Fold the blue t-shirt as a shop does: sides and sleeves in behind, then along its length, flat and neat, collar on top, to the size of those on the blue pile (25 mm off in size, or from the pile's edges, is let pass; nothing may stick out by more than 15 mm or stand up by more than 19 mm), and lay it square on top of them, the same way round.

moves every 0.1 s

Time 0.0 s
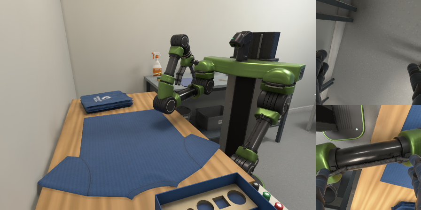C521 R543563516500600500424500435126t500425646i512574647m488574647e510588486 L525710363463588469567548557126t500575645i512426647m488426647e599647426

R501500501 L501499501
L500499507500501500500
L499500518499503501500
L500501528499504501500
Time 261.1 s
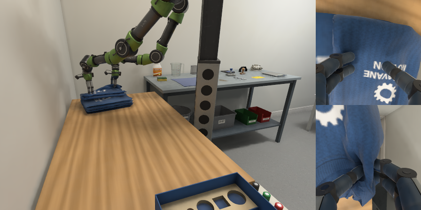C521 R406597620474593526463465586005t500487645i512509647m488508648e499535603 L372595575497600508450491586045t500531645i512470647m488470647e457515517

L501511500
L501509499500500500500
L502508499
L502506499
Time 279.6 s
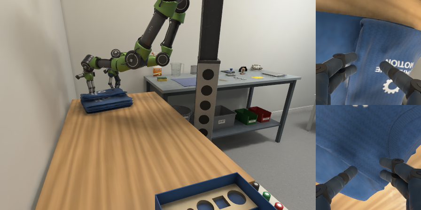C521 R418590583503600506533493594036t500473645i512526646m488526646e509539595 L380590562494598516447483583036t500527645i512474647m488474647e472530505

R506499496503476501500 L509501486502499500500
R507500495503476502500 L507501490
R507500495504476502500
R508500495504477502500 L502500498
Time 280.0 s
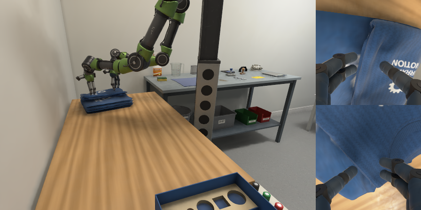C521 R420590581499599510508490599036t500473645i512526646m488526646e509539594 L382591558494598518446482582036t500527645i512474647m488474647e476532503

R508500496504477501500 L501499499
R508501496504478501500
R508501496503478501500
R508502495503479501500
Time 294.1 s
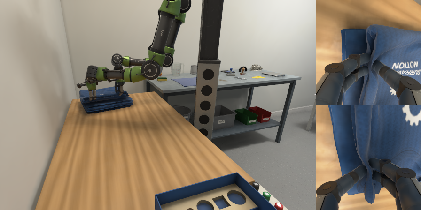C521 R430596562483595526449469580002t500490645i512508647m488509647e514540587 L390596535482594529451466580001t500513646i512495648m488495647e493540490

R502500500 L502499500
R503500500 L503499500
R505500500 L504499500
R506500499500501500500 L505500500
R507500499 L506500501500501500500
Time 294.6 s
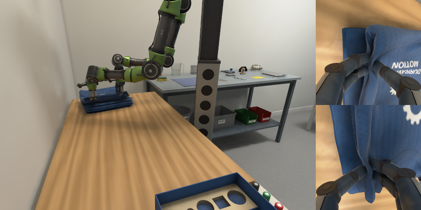C521 R431596562483595526449469580002t500490645i512508647m488509647e514540587 L391596535482594529451466580001t500513646i512495648m488495647e494541490

R507500499 L506501501
R507501499500501500500 L506501501
R507502498 L506502500500501500500
R507503498 L506502500
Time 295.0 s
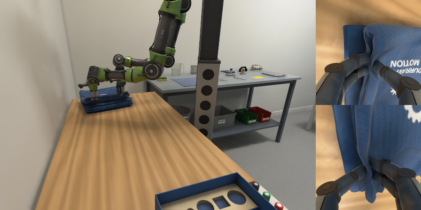C521 R433597561483595526450469581002t500490645i512508647m488509647e516541587 L392597535482594530452466580001t500513646i512495648m488495647e495541490

R507503498500501500500 L506503499500501500500
R507504497 L505503499
R506504497500501500500 L505504499500501500500
R506504497 L505504499
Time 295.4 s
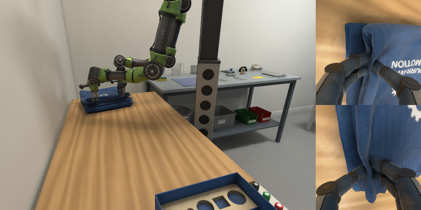C521 R435598560483595527451469581002t500490645i512508647m488509647e517541588 L393598535483594530452466581001t500513646i512495648m488495647e496541490

R505504497500501500500 L504504498500501500500
R505503497 L504504498
R504503497
hold
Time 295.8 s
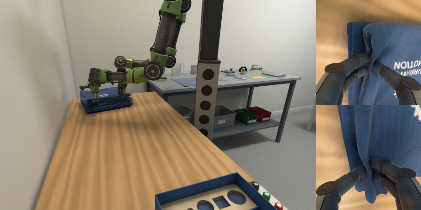C521 R436599559484595527452468582002t500490645i512508647m488509647e518541588 L394599535483594530453466581001t500513646i512495648m488495647e497541490

hold
L501500500
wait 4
R502499501 L502498501
R504499501 L503498501
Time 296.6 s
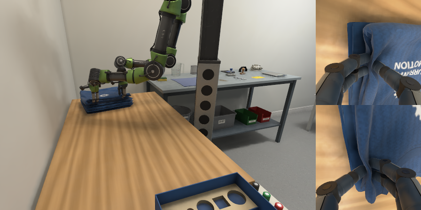C521 R436599559484595527452468582002t500490645i512508647m488509647e518541588 L394600535483594530453466581001t500513646i512495648m488495647e497541490

R505498502 L505498502
R506498502 L506498503
R507498503 L507497503
R507498503 L507497503
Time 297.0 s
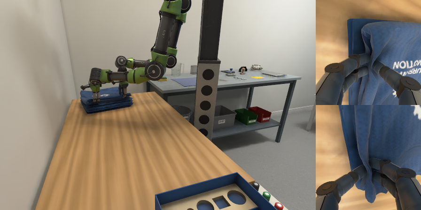C521 R437599560484595527452469582002t500490645i512508647m488509647e519541588 L396599535483594530453466581001t500513646i512495648m488495647e498542490

R507498504 L507498503
R507499503 L507499504
R507499503 L507499504
R507499503 L507499503
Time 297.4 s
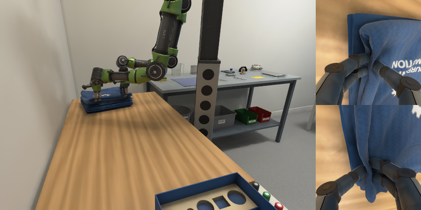C521 R439599561484595527452469582002t500490645i512508647m488509647e521542589 L398599536483594530453466581001t500513646i512495648m488495647e500542490

R507499503 L507499503
hold
hold
R501500500 L500499500
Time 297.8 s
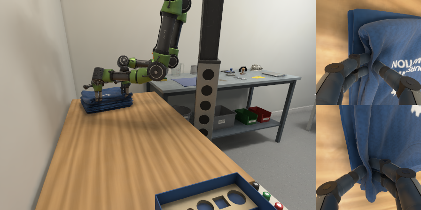C521 R441599561484595527452469582002t500490645i512508647m488509647e523542589 L399599537483594530453466581001t500513646i512495648m488495647e501542490

R499500499 L499500499
R497500498 L497500498
R496500497 L496500498
R496500497 L496500497
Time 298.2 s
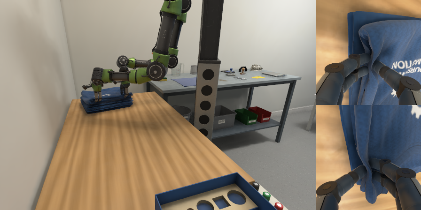C521 R440599561484595527452469582002t500490645i512508647m488509647e522542589 L398599537483594530453466581001t500513646i512495648m488495647e500542490

R496501497 L496500497
R497501498 L497501497
R497501498 L497501498
R498501498 L498501498
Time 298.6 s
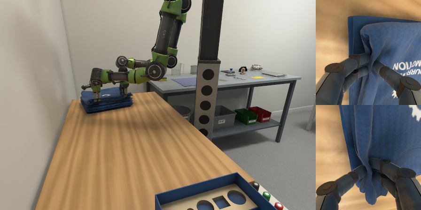C521 R438599560484595527452469582002t500490645i512508647m488509647e520542588 L397599536483594530453466581001t500513646i512495648m488495647e499542490

L498500499
hold
hold
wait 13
R502498498t500520490i500482492m500483492 L503498498t500477488i500519490m500515492
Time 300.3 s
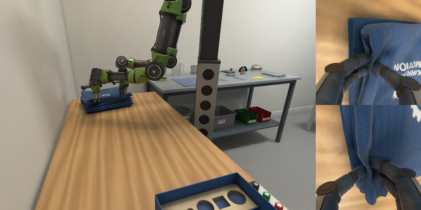C521 R438600560484595527452469582002t500490645i512508647m488509647e520542588 L396599535483594530453466581001t500513646i512495648m488495647e498542490

R503497495t500508495i500494496m500494496 L504497495t500489493i500505495m500504496
R505496493t500493500i500508499m500508499 L505497493t500504498i500489498m500489499
R505495493t500487500i500514499m500513499 L505496492t500511499i500484499m500483500
R506495493t500485501i500515500m500515500 L505496492t500513501i500482500m500483501
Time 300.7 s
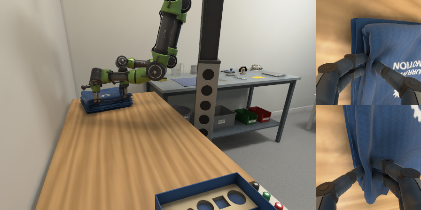C521 R439599558484595527452469582013t500484645i512514646m488515646e520542588 L397599534483594530453466581013t500516645i512488646m488486646e500542489

R505495492t500490501m500509501 L506496492t500509501i500488501m500489501
R506495491t500497500i500504500 L506495492t500503500i500495500m500496500
R506494491 L506494492i500499500
R506492491t500501500 L506492491t500499500m500501500
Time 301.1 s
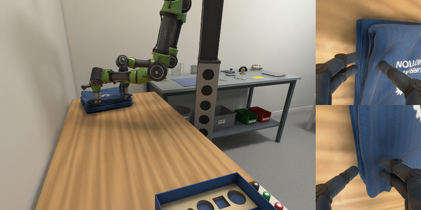C521 R440597555484595527452469582031t500475645i512524646m488524647e521542588 L398598531483594530453466581031t500525645i512477646m488476646e502542488

R507490491m500499500 L507490490
R506488491 L506487491
R506487492 L506486492
R505486494 L504484494
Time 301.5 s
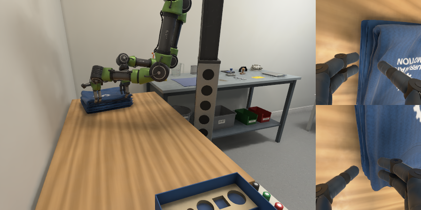C521 R442595553484595527452469582031t500476645i512524646m488523647e521542587 L400595529483594530453465581030t500524645i512477646m488477647e504543488

R504486496 L504485496
R502489498
L502494499
R501497500
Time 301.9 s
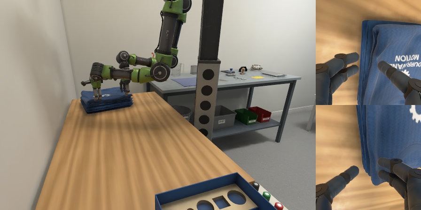C521 R442591552484595527452469582030t500476645i512524646m488523647e521542587 L401591527483594530453466581030t500524645i512477646m488477647e505543488

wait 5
R501500501
hold
hold
R500497503498502501500 L500497503499500500500
R499495506497504501500 L498494505498500500500
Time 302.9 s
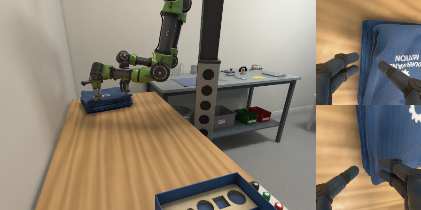C521 R442590552484595526452469582030t500476645i512524646m488523647e521542587 L401590527483594530453466581030t500524645i512477646m488477647e505543488

R497492509495506502500 L496492509497500500500
R495491512494507502500 L495491512497500500500
R493491516493507502500 L493490516497500499500
R491490520493507502500 L491489519496500499500
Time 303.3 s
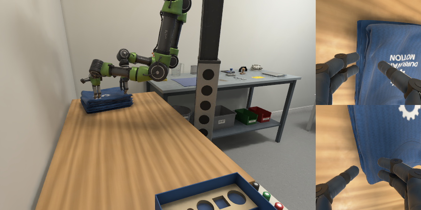C521 R440588556484596521459474587030t500476645i512524646m488523647e522542589 L399588531484595527453469582030t500524645i512477646m488477647e502542488

R489490524492508502500 L488489523496500499500
R486490528492508502500 L486490527496500499500
R484491533492509502500 L483490532496500499500
R482492538492509502500 L482491536496500499500
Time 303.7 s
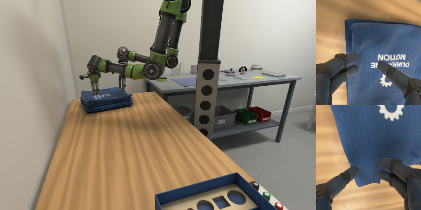C521 R436585564484598514467481592030t500476645i512524646m488523647e522542591 L394585539485596522452473584030t500524645i512477646m488477647e496541491

R480493543492509503500 L480492541496499500500
R478494546492509503500 L478493544496499500500
R477495549492509503500 L476495547496499500500
R476497551492509502500 L475495549496500499500
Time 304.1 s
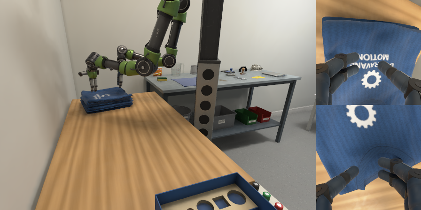C521 R429583578482598507477489597030t500476645i512524646m488523647e520542594 L387584552486597518451477584030t500524645i512477646m488477647e486538497

R475498552493509502500 L474497550496500499500
R475499552493509502500 L474498550496500499500
R476500551493508502500 L475499548496500500500
R478501548493507502500 L477499545497500500500
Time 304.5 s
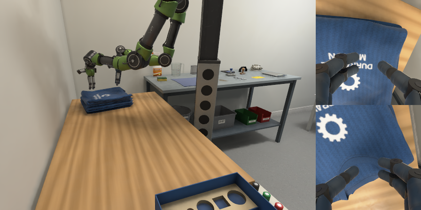C521 R421583594481598501486497599030t500476645i512524646m488523647e515541598 L378583567487598513451482585030t500524645i512477646m488477647e474530507

R480501543494507502500 L480499540497500500500
R483500537495506502500 L483499534497499500500
R489500525 L489499523
hold
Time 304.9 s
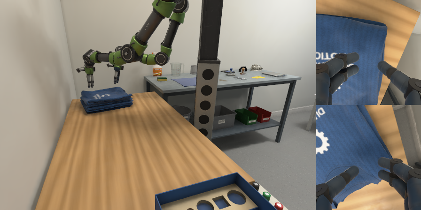C521 R415584605479598496491502600030t500476645i512524646m488523647e509539602 L373584578488599510450485586030t500524645i512477646m488477647e465522515

hold
hold
hold
hold
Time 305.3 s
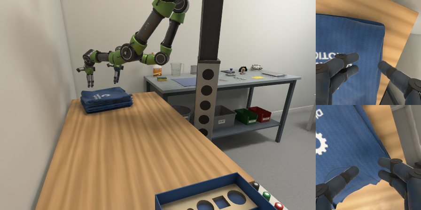C521 R415584605479598496492502600030t500476645i512524646m488523647e509539603 L372583578487599510450485585030t500524645i512477646m488477647e464521516

hold
hold
hold
R500499498
hold
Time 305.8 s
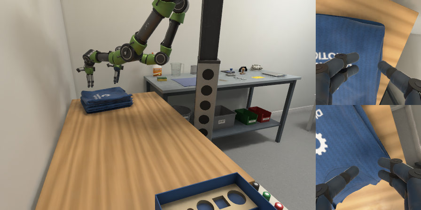C521 R415584605479598496492502600030t500476645i512524646m488523647e509539603 L372584578487599510450485585030t500524645i512477646m488477647e464521516

hold
hold
hold
R500499503497503499500
R499499507494506498500
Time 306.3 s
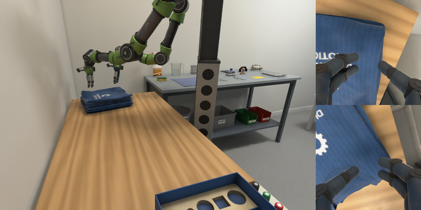C521 R415584605479598496492502600030t500476645i512524646m488523647e508538603 L372584578487599510450485585030t500524645i512477646m488477647e464521516

R498499511490508497500
R498499514489509496500
R497499516487510495500
R497500518487511495500
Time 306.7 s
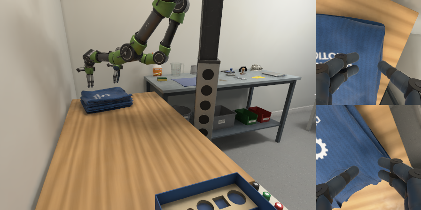C521 R414584609483598487502513599030t500476645i512524646m488523647e506537606 L372584578487599510450485585030t500524645i512477646m488477647e464521516

R496500519486511494500
R497501519486512494500
R497501520485512494500
R497503520484513494500
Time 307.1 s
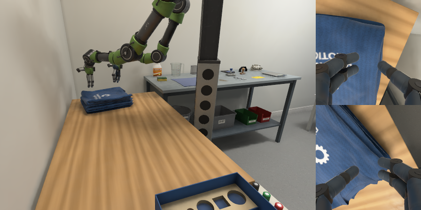C521 R412584614486596476513526596030t500476645i512524646m488523647e502535611 L372584578487599510450485585030t500524645i512477646m488477647e464521516

R497504520484513494500
R498505519484514494500
R498506518484513494500
R499507517484513494500
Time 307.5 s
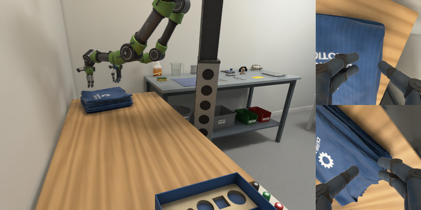C521 R411586620488591459530542585030t500476645i512524646m488523647e499532616 L372584578487599510450485585030t500524645i512477646m488477647e464521516

R499508517484513494500
R500509515484513493500
R500509514485513494500
R501510512485513494500
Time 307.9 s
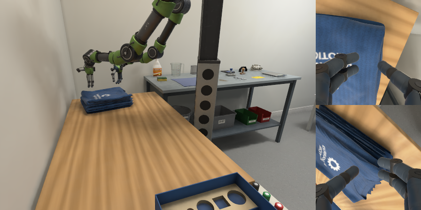C521 R411589625488583446545553572030t500476645i512524646m488523647e496529622 L372584578487599510450485585030t500524645i512477646m488477647e464521516

R501510511486513494500
R502510510486512494500
R502509508487511495500
R502509507487511495500
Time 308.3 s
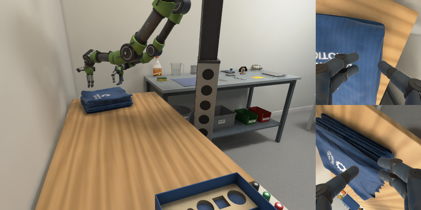C521 R411592629485575435557560556030t500476645i512524646m488523647e493525628 L372584578487599510450485585030t500524645i512477646m488477647e464521516

R502508505488510495500
R502507504490509496500
R502504502493506497500
R502501500
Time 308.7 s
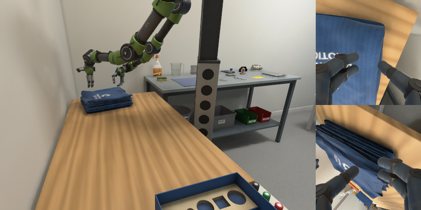C521 R411595630482567428564563543030t500476645i512524646m488523647e490521633 L372584578487599510450485585030t500524645i512477646m488477647e464521516

hold
hold
hold
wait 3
R502497498
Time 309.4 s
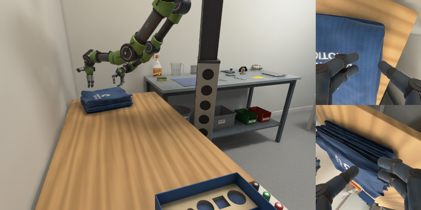C521 R411595630482567428565563542030t500476645i512524646m488523647e489520633 L372584578487599510450485585030t500524645i512477646m488477647e464521516

R502497497
hold
hold
R502498498
hold
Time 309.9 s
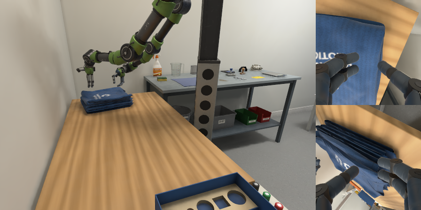C521 R411594630482567428565563542030t500476645i512524646m488523647e490521633 L372584578487599510450485585030t500524645i512477646m488477647e464521516

hold
hold
R501501499e497500502 L501498499
R501506498e497505502 Le498505501
R501512498e497511502 Le498512500
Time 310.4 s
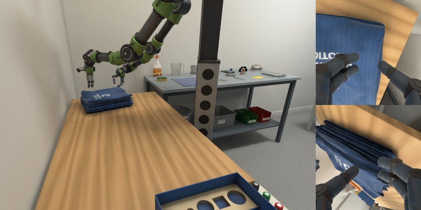C521 R411596630482567428565563542030t500476645i512524646m488523647e490522633 L372583578487599510450485586030t500524645i512477646m488477647e464522516

R501516498e498516501 Le499517500
R501519499e498520501 Le499520500
R502520499e498521501 Le498521500
R502519499e498519501 L501499499e498519501
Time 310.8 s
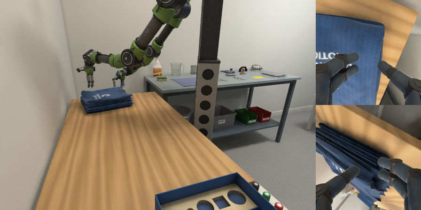C521 R411602630482567428565563542030t500476645i512524646m488523647e490528633 L372583578487599510450485586030t500524645i512477646m488477647e465528516

R502516499e498515501 Le497515501
R501510498e497509501 L501500499
Re497503501
hold
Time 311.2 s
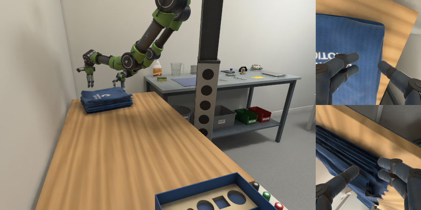C521 R411606630482567428565563542030t500476645i512524646m488523647e490532633 L372584579487599510450485585030t500524645i512477646m488477647e465533516

hold
hold
L498499500501500500500
L494499502502500501500
L490499503
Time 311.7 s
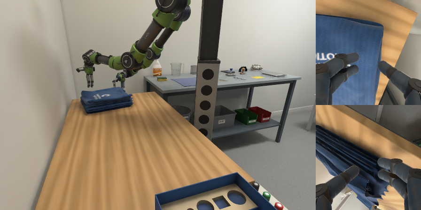C521 R411606630482567428565563542030t500476645i512524646m488523647e490532633 L371584579487599511450484585030t500524645i512477646m488477647e464532516

L488499504503500502500
L487499505503500502500
R502498499 L487500505504500502500
L486502506504500502500
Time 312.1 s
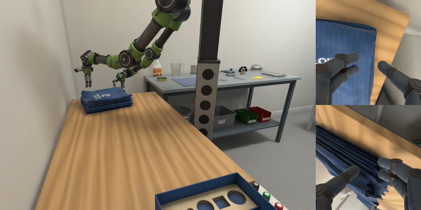C521 R411606630482567428565563542030t500476645i512524646m488523647e490532633 L367584581485598514451480585030t500524645i512477646m488477647e461530517

L486502505504500502500
L487503505504500502500
L489504504504500502500
L490506503504500503500
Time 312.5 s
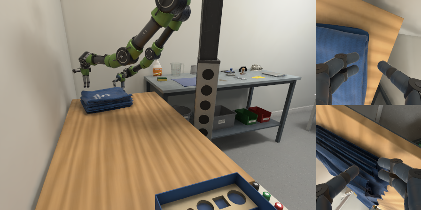C521 R411606630482567428565563542030t500476645i512524646m488523647e490532633 L363585583483597518451476584030t500524645i512477646m488477647e458526518

L492507503504500503500
L493508502504500503500
L494509501504500502500
L496511500504500502500
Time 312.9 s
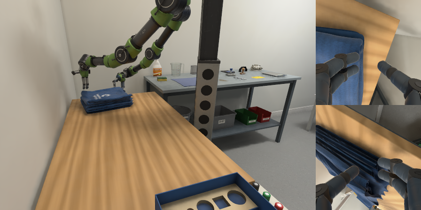C521 R411606630482567428565563542030t500476645i512524646m488523647e490533633 L360588584481596522452471583030t500524645i512477646m488477647e456524518

L497512500504499502500
L499512500504499503500
L500513500504499503500
L501513499504500502500
